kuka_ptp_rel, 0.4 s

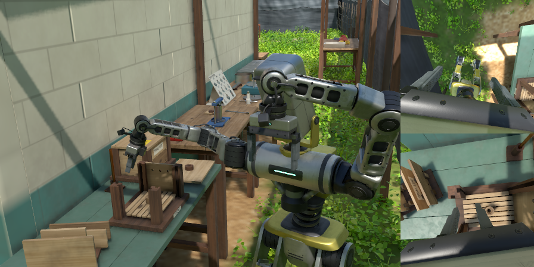R joints 99 126 -79 92 -104 90 26, 136 -714 252, 15 -31 -94, -89 -45 0, 38. L joints 154 19 -110 82 148 -104 59, 334 72 510, 0 0 -100, 0 -100 0, 110. Torso joints 386. Base. Camera 1220 539 906, -75 -59 -30, -61 79 -5

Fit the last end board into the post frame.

R: PTP_REL {A1 0.22, A2 -11.70, A3 -4.00, A4 -0.57, A5 -2.04, A6 -2.35, A7 8.75}
L: PTP_REL {A1 -0.06, A2 0.18, A3 -0.06, A4 0.62, A5 -0.07, A6 0.45, A7 0.17}
SET_torso({t1 2.6})
